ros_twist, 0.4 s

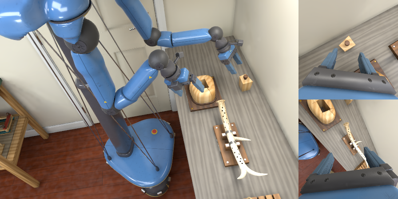R 414 -150 333, 47 10 -88, 88 -15 46, 94. L 630 167 152, 51 -18 -84, -42 -90 -6, 65. Base. Camera 480 -820 1130, -23 60 -77, 97 15 -17

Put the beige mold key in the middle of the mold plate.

right_twist: {linear: {x: 0.000, y: 0.000, z: 0.000}, angular: {x: 0.00, y: 0.00, z: 0.00}}
right_gripper: {position: 0.094}
left_twist: {linear: {x: 0.059, y: -0.006, z: -0.043}, angular: {x: -0.14, y: 0.00, z: 0.12}}
left_gripper: {position: 0.065}
cmd_vel: {linear: {x: 0.000, y: 0.000}, angular: {z: 0.000}}
